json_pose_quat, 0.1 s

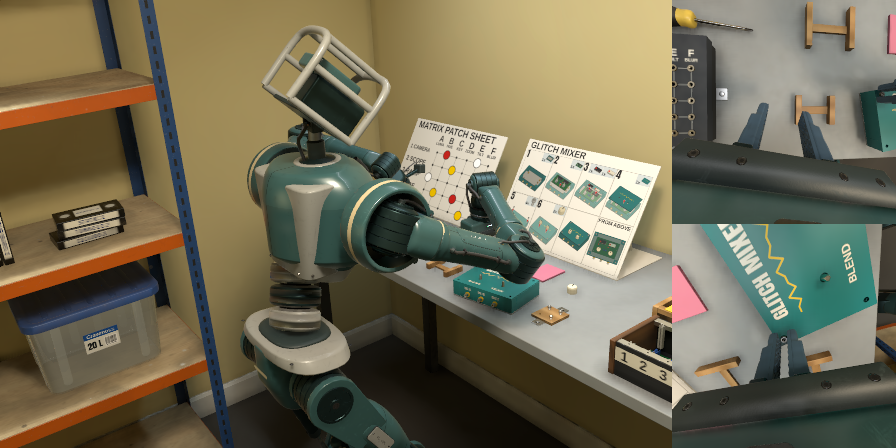R 468 -29 57, 0 3 -100, -100 7 0, 10. L 425 162 114, 45 -9 -89, -18 -98 0, 40. Base. Camera -654 -1226 828, 47 80 -37, 84 -53 -9
{"right": {"position": [0.468, -0.029, 0.057], "rotation": [0.010, -0.682, 0.731, 0.013], "gripper": 0.010}, "left": {"position": [0.425, 0.162, 0.114], "rotation": [0.024, 0.968, -0.088, 0.235], "gripper": 0.040}, "base": [0.000, 0.000, 0.000]}

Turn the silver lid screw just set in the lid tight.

{"right": {"position": [0.468, -0.029, 0.058], "rotation": [0.012, -0.843, 0.537, 0.009], "gripper": 0.023}, "left": {"rotation": [0.024, 0.968, -0.088, 0.234]}}
